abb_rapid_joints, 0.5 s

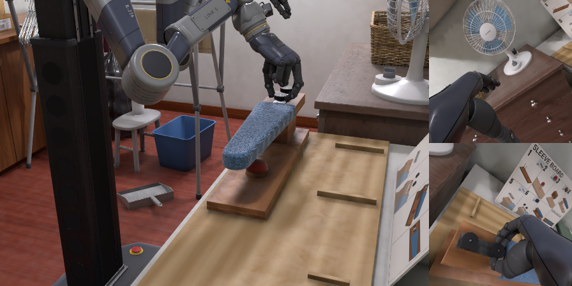R joints 14 42 -72 101 5 -102 71, 462 -20 144, 0 -1 -100, 98 -21 0, 27, tips 15 25 124, 23 66 125, 6 67 125, -10 41 58, -22 41 53. L joints 34 3 35 137 52 -103 -40, 323 359 242, 34 0 -94, -94 0 -34, 96, tips 15 12 123, 21 -106 124, 4 -106 125, -13 -107 122, -28 -104 102. Torso joints 641. Base. Camera 705 -1077 477, -33 86 -39, 93 36 -1
T_ROB_R: MoveAbsJ [14.0,42.1,-72.1,101.3,5.1,-102.0,71.2], vmax, fine, tool0;
T_ROB_R: g_MoveTo 26.9;
T_ROB_R: Set_thumb [15.2,24.8,124.5];
T_ROB_R: Set_index [23.4,66.1,125.4];
T_ROB_R: Set_middle [5.9,67.2,125.5];
T_ROB_R: Set_ring [-10.1,41.3,58.1];
T_ROB_R: Set_little [-21.6,41.2,52.7];
T_ROB_L: MoveAbsJ [33.9,2.6,35.1,136.7,52.1,-103.0,-40.0], vmax, fine, tool0;
T_ROB_L: g_MoveTo 96.0;
T_ROB_L: Set_thumb [15.0,12.0,123.1];
T_ROB_L: Set_index [21.1,-105.7,124.2];
T_ROB_L: Set_middle [4.0,-106.2,125.3];
T_ROB_L: Set_ring [-12.6,-106.9,121.5];
T_ROB_L: Set_little [-28.2,-104.4,102.2];
Set_torso [640.8];
Set_base [0.0,0.0,0.0];

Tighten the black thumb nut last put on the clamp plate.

T_ROB_R: MoveAbsJ [37.1,49.9,-80.1,101.5,48.0,-68.3,4.8], vmax, fine, tool0;
T_ROB_R: g_MoveTo 32.9;
T_ROB_R: Set_thumb [15.0,23.2,124.5];
T_ROB_R: Set_index [23.7,70.5,125.6];
T_ROB_R: Set_middle [5.9,70.5,125.6];
T_ROB_R: Set_ring [-10.1,41.3,60.1];
T_ROB_R: Set_little [-21.6,40.2,56.8];
T_ROB_L: MoveAbsJ [33.9,3.0,35.1,136.7,51.9,-103.5,-39.8], vmax, fine, tool0;
Set_torso [639.2];
